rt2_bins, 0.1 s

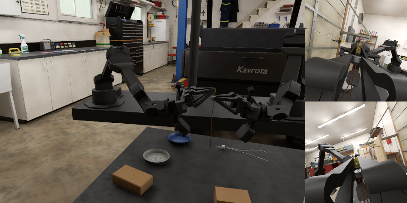R 501 56 1035, 3 94 35, 100 -2 -2, 8. L 499 74 1010, 16 -97 20, -99 -16 -1, 16. Camera 1182 -5 1201, -94 -17 -29, -17 98 0

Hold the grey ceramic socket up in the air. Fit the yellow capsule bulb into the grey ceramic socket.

0 128 128 128 130 127 128 255 128 128 128 128 128 128 232
